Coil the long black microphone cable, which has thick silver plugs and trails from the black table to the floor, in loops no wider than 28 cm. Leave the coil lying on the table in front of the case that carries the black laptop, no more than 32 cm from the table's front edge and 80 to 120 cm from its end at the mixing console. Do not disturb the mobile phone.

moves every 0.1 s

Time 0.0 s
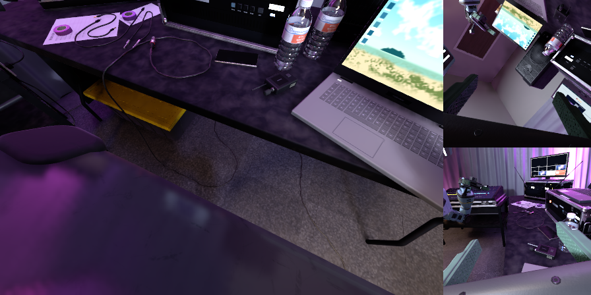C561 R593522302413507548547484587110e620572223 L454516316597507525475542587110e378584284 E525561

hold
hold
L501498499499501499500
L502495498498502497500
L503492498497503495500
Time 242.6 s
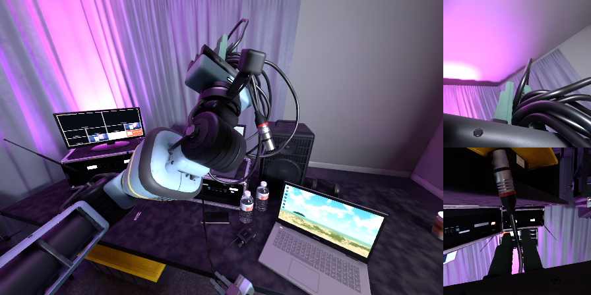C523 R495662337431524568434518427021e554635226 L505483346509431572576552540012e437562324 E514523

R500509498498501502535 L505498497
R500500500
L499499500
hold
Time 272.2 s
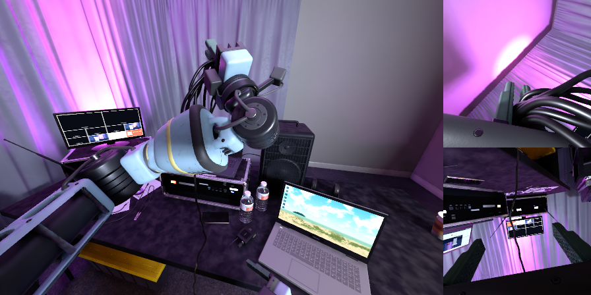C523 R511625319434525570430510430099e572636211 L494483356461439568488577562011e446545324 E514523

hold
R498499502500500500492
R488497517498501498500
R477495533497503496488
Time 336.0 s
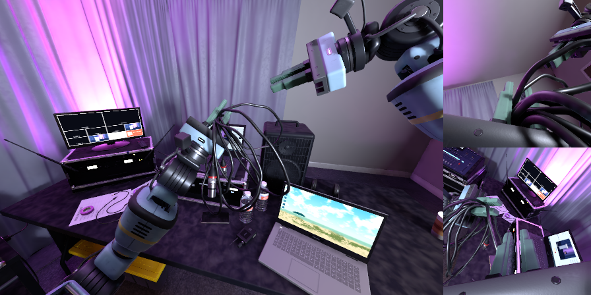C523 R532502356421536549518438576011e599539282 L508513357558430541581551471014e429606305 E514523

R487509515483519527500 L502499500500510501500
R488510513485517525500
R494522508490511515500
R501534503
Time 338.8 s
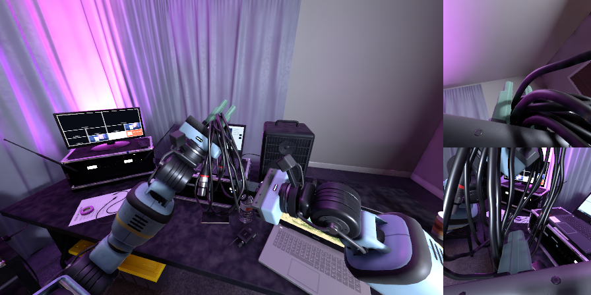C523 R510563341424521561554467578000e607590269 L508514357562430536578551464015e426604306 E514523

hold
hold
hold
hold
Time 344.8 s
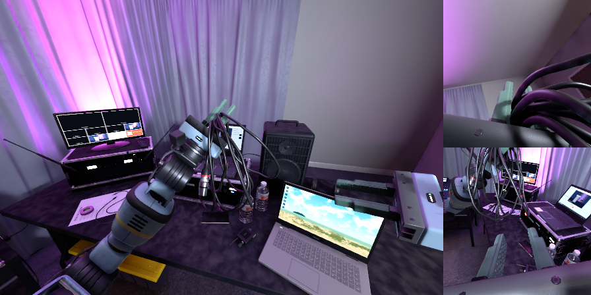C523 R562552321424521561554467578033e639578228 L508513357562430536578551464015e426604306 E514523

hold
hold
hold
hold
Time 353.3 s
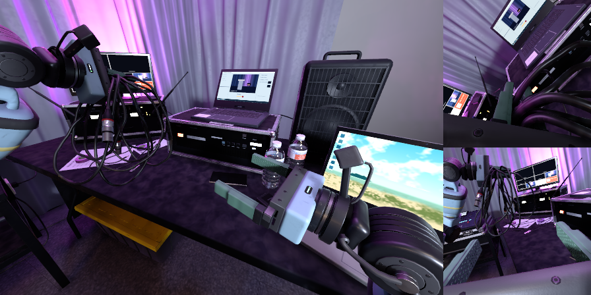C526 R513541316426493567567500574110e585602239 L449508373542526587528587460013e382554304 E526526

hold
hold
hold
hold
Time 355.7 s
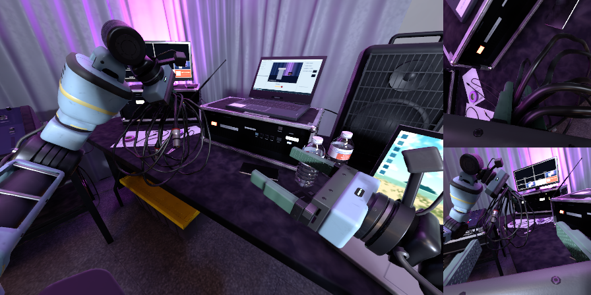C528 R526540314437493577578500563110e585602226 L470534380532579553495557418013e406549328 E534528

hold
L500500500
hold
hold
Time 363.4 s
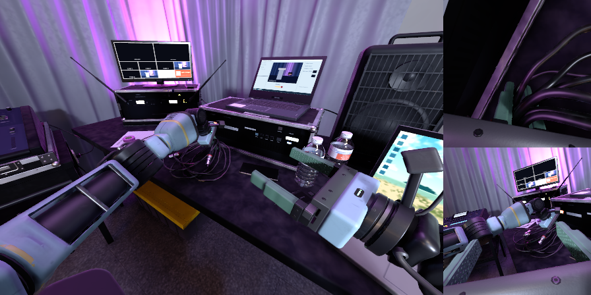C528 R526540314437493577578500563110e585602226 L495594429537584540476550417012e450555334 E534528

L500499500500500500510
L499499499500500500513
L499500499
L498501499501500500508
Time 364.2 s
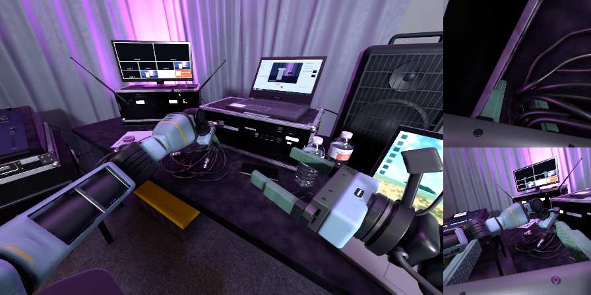C528 R526540314437493577578500563110e585602226 L495594428537584540476551417033e448556334 E534528

hold
hold
hold
hold
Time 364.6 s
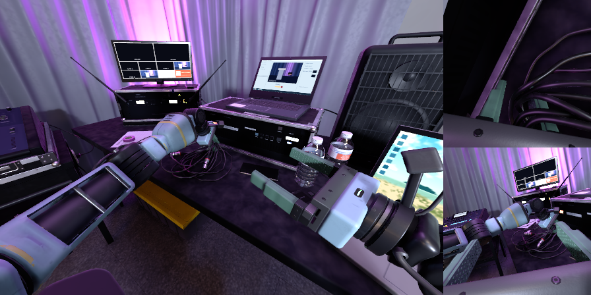C528 R526540314437493577578500563110e585602226 L495594428537584540476551417033e447557334 E534528

hold
hold
hold
L497495496500500500508
L494490492500500500513
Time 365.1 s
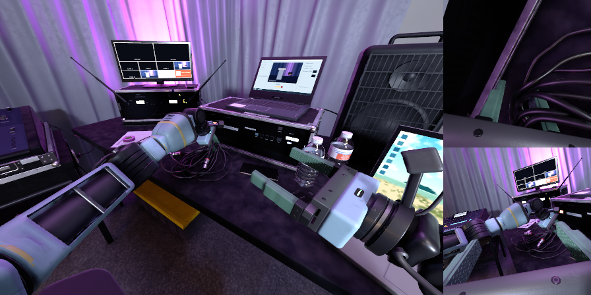C528 R526540314437493577578500563110e585602226 L494593427537584540476550417041e445557334 E534528

L491487492
L492486492
L492483490
L491480489e479495500
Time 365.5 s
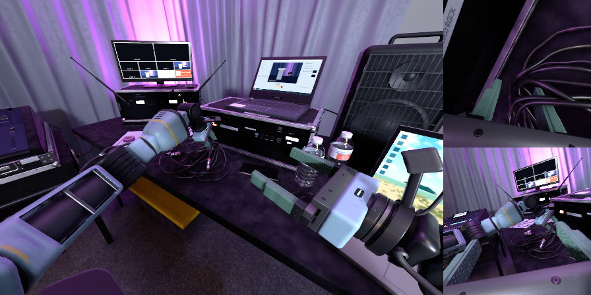C528 R526540314437493577578500563110e585602226 L491587423537584540476551417046e437559334 E534528

L490478490e482493500
L489477490499501500504
L485475489500503502500
L479472488500506505510
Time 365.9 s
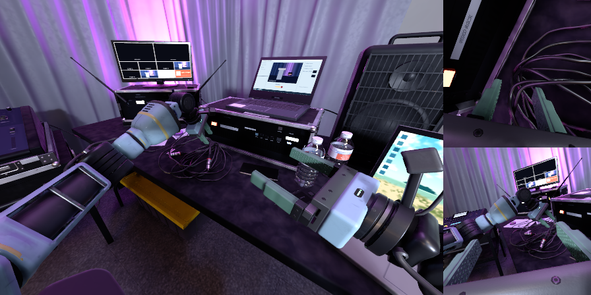C528 R526540314437493577578500563110e585602226 L485576419536584540474550418046e429556334 E534528

L474468488500509508500
L471466488500511510516
L470466487500511510500
L469467487501512510508
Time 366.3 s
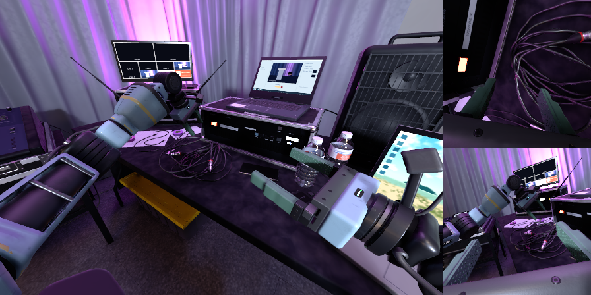C528 R526540314437493577578500563110e585602226 L473562413531589535455546423062e424548334 E534528

L470469487501514511500
L469473488500515511510
L469478488500518511500
L468482489500521511510
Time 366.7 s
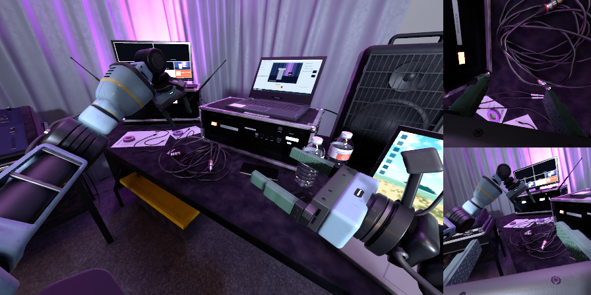C528 R526540314437493577578500563110e585602226 L459549407524593529432537437080e420540333 E534528

L467484489500522511500
L468485489500522512509
L467485489501522512500
L469485490501521510500
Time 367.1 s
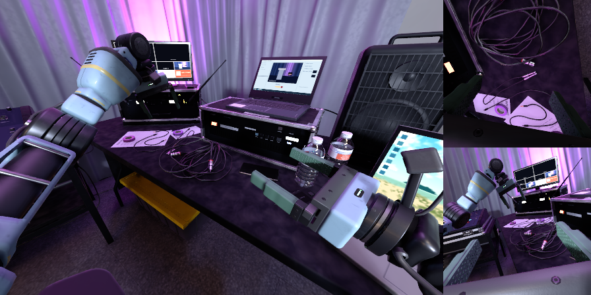C528 R526540314437493577578500563110e585602226 L445542402517596522409524465099e416535331 E534528

L481491493500513506500
hold
hold
hold
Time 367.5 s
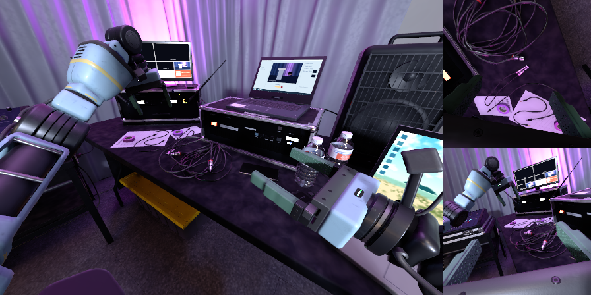C528 R526540314437493577578500563110e585602226 L440540400514597520405519476099e415533330 E534528

L501509491500508502491e488507497
L501517482501516504482e473513493
L500521478501518504500e469513490
L501522478500518503490e472511489
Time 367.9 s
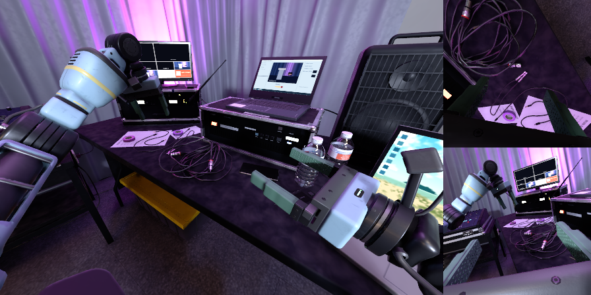C528 R526540314437493577578500563110e585602226 L440546394513597519401515494081e406537328 E534528

L502522478500518503500
L501522478500518503491
L501521478500518503500
L501521478500519504491
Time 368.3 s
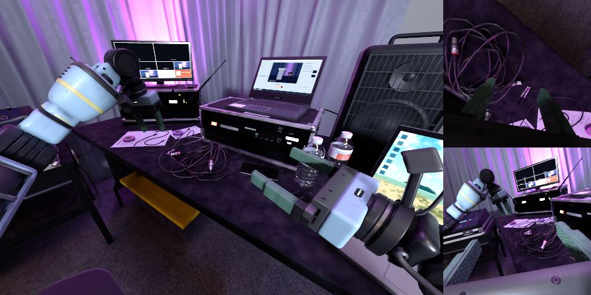C528 R526540314437493577577500563110e585602226 L441556385513598515403510521062e396542323 E534528

L501521478500519504500
L501521478500518503491
L500521478500517503500
L500521478500518504490
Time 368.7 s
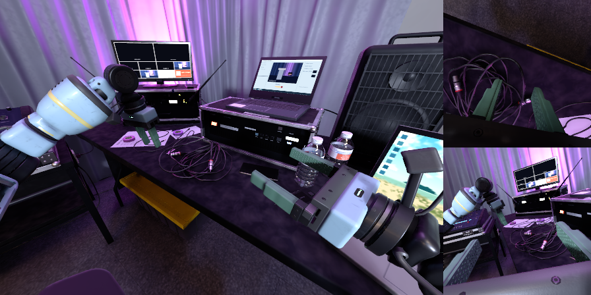C528 R526540314437493577577500563110e585602226 L441565375511599513412504548044e388545318 E534528

L501521479500518504500
L501521481500517503500
L502525488500511502500
L503530496500505501500
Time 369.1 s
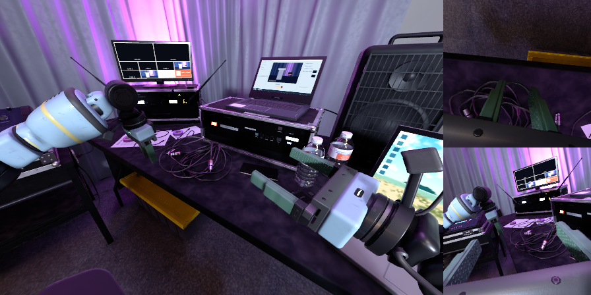C528 R526540314437493577578500563110e585602226 L441575367509599511426500567034e383546313 E534528

L504532501
L504533503
L504533503
L505532503
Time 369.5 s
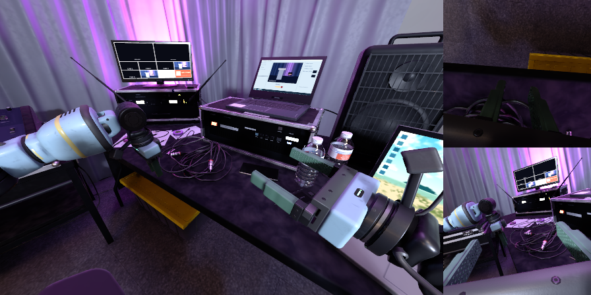C528 R526540314437493577578500563110e585602226 L443590368509599510427500568034e382548312 E534528

L506526505
L508519507
L510509510e509503508
L511502512e511500510
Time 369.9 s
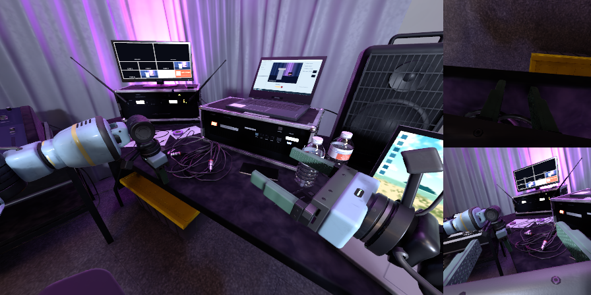C528 R526540314437493577578500563110e585602226 L446598371509599510427500568034e385551315 E534528

L512500513e512502510
L513500513
L512500514
L511500513500500500497
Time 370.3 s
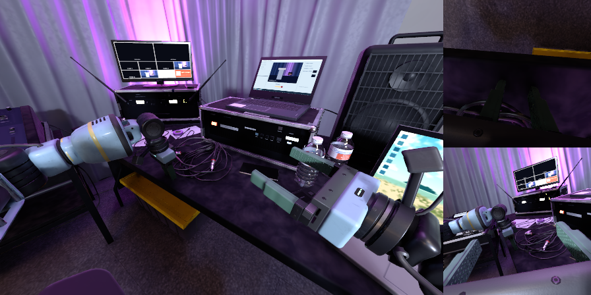C528 R526540314437493577578500563110e585602226 L452598377509599510426500568034e391552320 E534528

L507500507500500500496
L503500502
L500499501501500500503
hold
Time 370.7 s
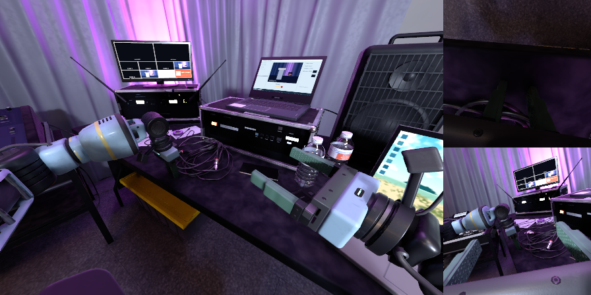C528 R526540314437493577578500563110e585602226 L453598379509599510427500568032e393552321 E534528

L500500500
hold
hold
hold
L505500505499499499500
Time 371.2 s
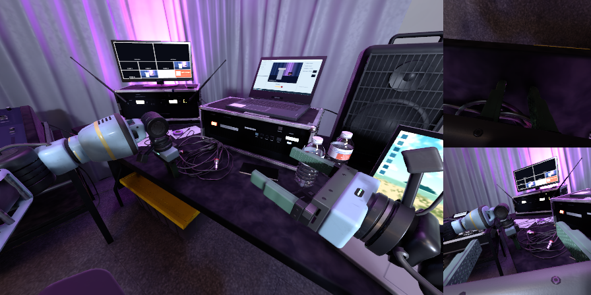C528 R526540314437493577578500563110e585602226 L453598379509599511427499568033e393552321 E534528

L510500509499497499500
L512500510500497500500
L511500510500497500500
L511500510500496500500
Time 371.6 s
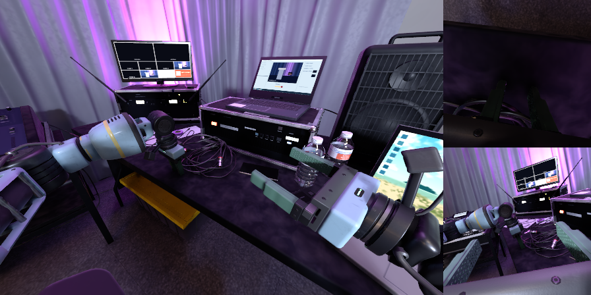C528 R526540314437493577578500563110e585602226 L458598383509599510424501565033e399553324 E534528

L511500510500496500500
L511500510500497499500
L510500510500497499500
L506501507
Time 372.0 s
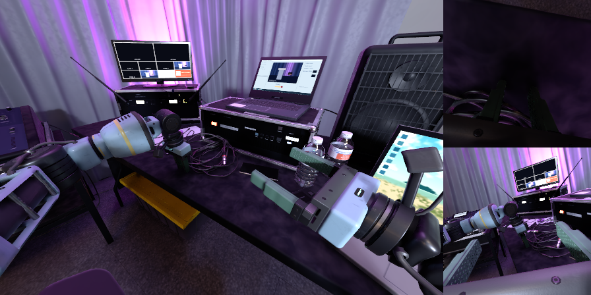C528 R526540314437493577578500563110e585602226 L462598387510599510421501561033e404554327 E534528

L503501502500499500500
L501500500
hold
L499499500
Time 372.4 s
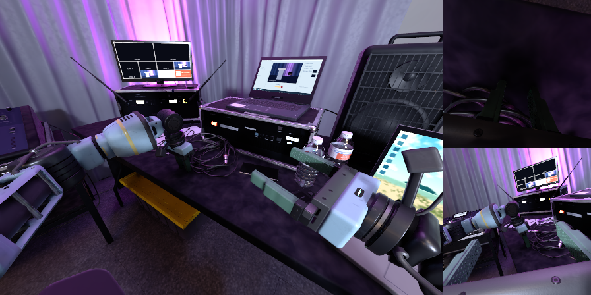C528 R526540314437493577578500563110e585602226 L463598387509599510420501560033e405554328 E534528

L495496495
L490490491500499500512
L488480492500495499500
L491469497500491498526
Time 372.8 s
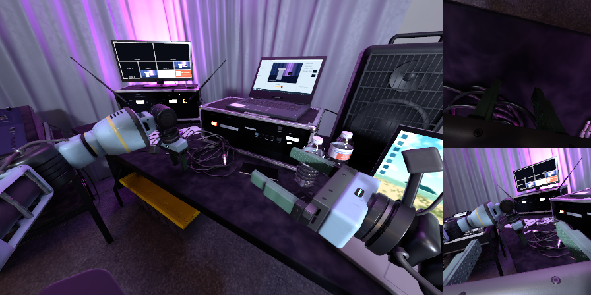C528 R526540314437493577578500563110e585602226 L459591385510599511417502556052e401553326 E534528

L493460502500487497500e498485500
L494455506499483497517
L494456513499479496500
L495461521499475495511
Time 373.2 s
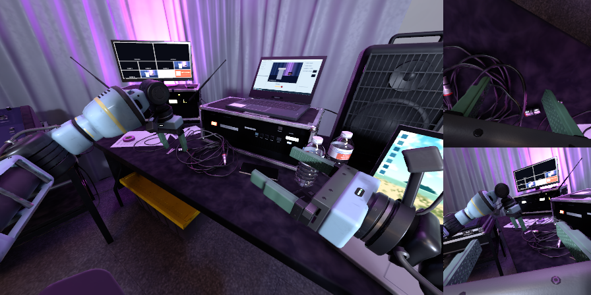C528 R526539314437493577578500563110e585602227 L456572389512598514405508530083e403546327 E534528

L495464526499473495500
L495465528498473495512
L495465529499473495500
L495467528499473495511
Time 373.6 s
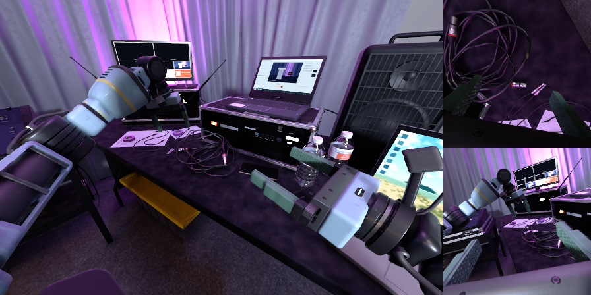C528 R526539314437493577578500563110e585602226 L454557401514598517402516489106e414539331 E534528

L495470526499475495500
L496472524499477496500
L497479519500482497500
L498490509
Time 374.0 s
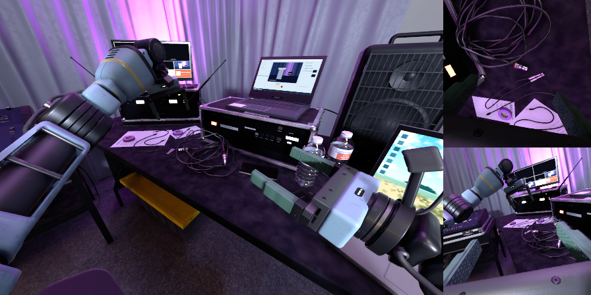C528 R526539314437493577578500563110e585602227 L453546410514597519411521460110e428528332 E534528

hold
hold
hold
hold
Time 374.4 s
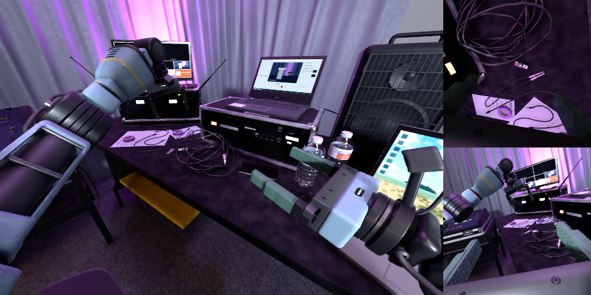C528 R526539314437493577578500563110e585602227 L452546410514597520411521460110e429527332 E534528

L505502503499485496500
L510505505497471491500
L512506506496467489500
L511505506497467489500
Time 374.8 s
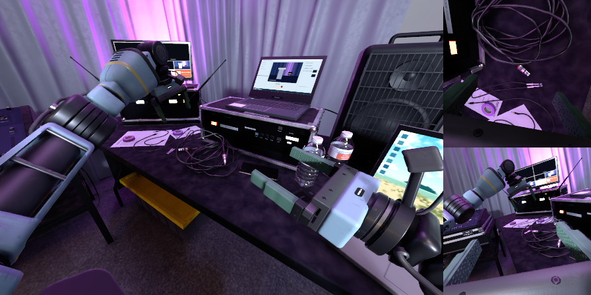C528 R526539314437493577578500563110e585602226 L456548412517596522437528427110e430529333 E534528

L511505505497467489500e498503502
L511506505496467489500
L511506506496467489500
L511508506496467489500
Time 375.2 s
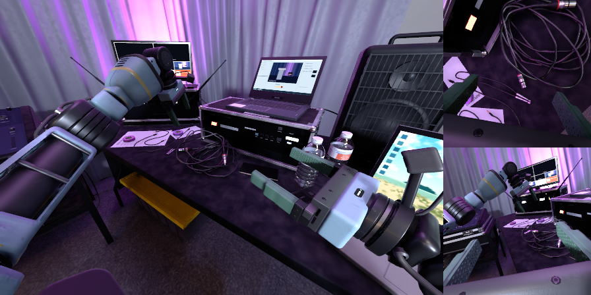C528 R526540314437493577578500563110e585602226 L461551415520594527486530406110e430531333 E534528

L511512507496467488500
L511515508495468487500
L511517508494468487500
L511517508495468486500
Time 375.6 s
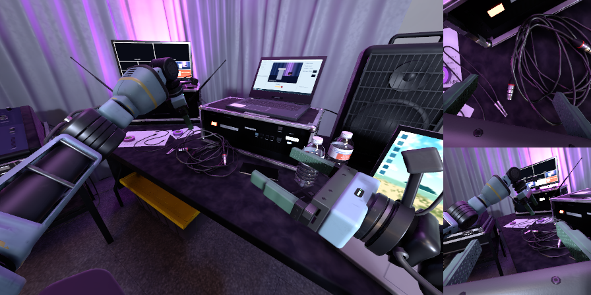C528 R526540314437493577578500563110e585602226 L466558418523592531538521410110e431536334 E534528

L511517508495468486500
L510518508494469487500
L511519508495471488500
L509521507496475489500
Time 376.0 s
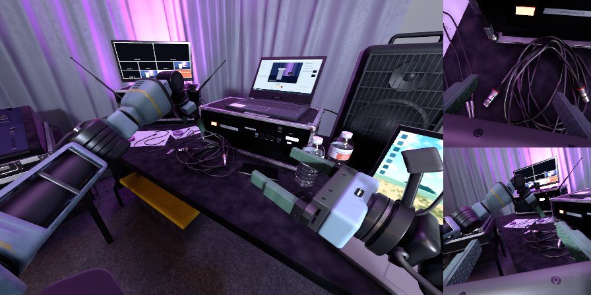C528 R526540314437493577578500563110e585602226 L471566422525590535577504436110e432542335 E534528

L507525506498485493500e498511501
L505529506e500511501
L504531506
L505533505500500500500
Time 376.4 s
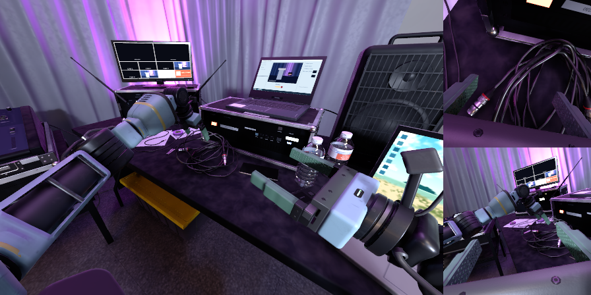C528 R526540314437493577578500563110e585602226 L473579424525590536582500443110e432548335 E534528

L505531505
L505531505
L504528504
L503524503
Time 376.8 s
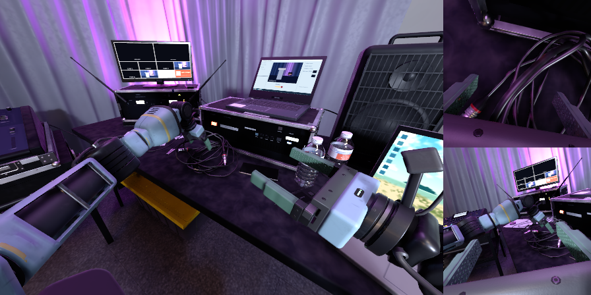C528 R526540314437493577578500563110e585602226 L475592426525590536582501443110e435554335 E534528

L502520502
L502516501
L501509501
L500503500
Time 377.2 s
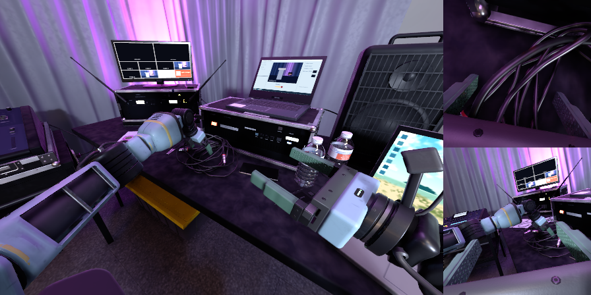C528 R526540314437493577578500563110e585602226 L476598427525590536582501443110e437556335 E534528

hold
L500500500
L500500500499500500497
hold
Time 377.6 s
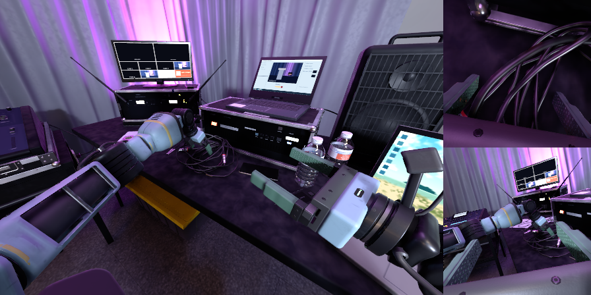C528 R526540314437493577578500563110e585602226 L476598427525590536582500443107e437556335 E534528

L500500500500500500497
L500500500
L500500500500500500497
hold
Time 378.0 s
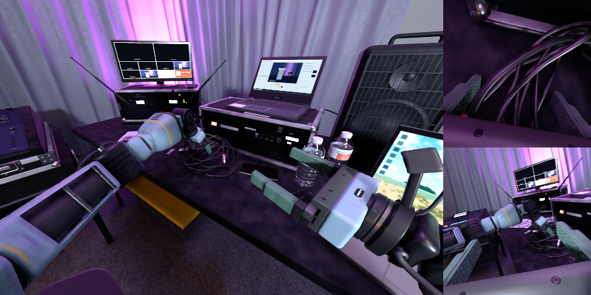C528 R526540314437493577578500563110e585602226 L476598427525590536582500443102e437556335 E534528

L500500500500500500497
hold
L500500500500500500497
hold
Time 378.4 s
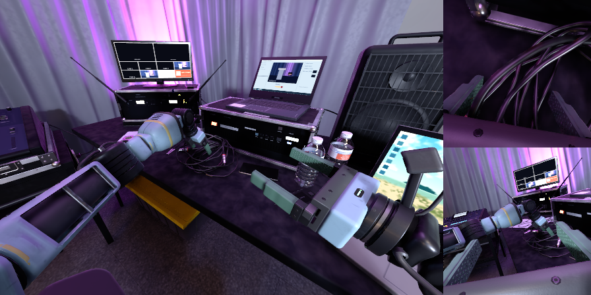C528 R526540314437493577578500563110e585602226 L476598427525590536582500443096e437556335 E534528

L500500500500500500497
hold
L500500500500500500497
hold
